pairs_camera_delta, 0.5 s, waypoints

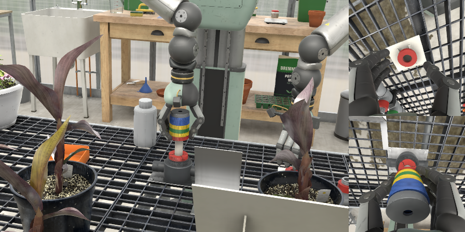R 15 46 1183, -3 94 35, -100 -6 6, 47, tips 0 -31 145, 23 27 146, 0 34 146, -23 23 146. L 342 116 1227, -4 94 35, 62 -25 74, 71, tips 0 45 145, 23 -44 147, 0 -44 147, -23 -44 147. Base. Camera 1337, 4 -94 -34

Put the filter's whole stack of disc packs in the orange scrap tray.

R: position x=-17 y=-51 z=-15 rotation rx=-0.1 ry=+0.2 rz=+0.1 grip=-14 thumb thumb_x=+0 thumb_y=+17 thumb_z=-5 index index_x=+0 index_y=-9 index_z=-2 middle middle_x=+0 middle_y=-11 middle_z=-2 ring ring_x=+0 ring_y=-5 ring_z=-1 | L: position x=+0 y=+0 z=+0 grip=+1 thumb thumb_x=+0 thumb_y=+0 thumb_z=+0 index index_x=+0 index_y=+0 index_z=+0 middle middle_x=+0 middle_y=-1 middle_z=+0 ring ring_x=+0 ring_y=-1 ring_z=+0 | base forward=-1 left=+0 turn_left=+0.0
